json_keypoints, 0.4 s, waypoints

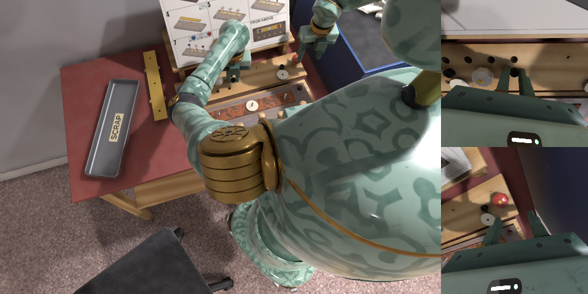R 497 -140 91, 1 0 -100, -10 -99 0, 54. L 511 127 31, 0 0 -100, -17 -99 0, 19. Base. Camera -84 284 865, 38 -6 -92, -22 -98 -3
{"right": {"points": [495.8, -140.3, 210.8, 500.4, -103.0, 91.0, 492.7, -176.7, 90.7]}, "left": {"points": [511.3, 126.6, 150.9, 507.7, 107.6, 30.9, 514.1, 145.7, 30.9]}, "base": [0.0, 0.0, 0.000]}

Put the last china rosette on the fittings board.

{"right": {"points": [495.9, -140.2, 210.8, 500.5, -102.9, 90.9, 492.8, -176.7, 90.6]}, "left": {"points": [511.1, 127.2, 155.3, 506.5, 101.5, 35.3, 515.3, 153.0, 35.3]}, "base": [-0.1, 0.0, 0.000]}
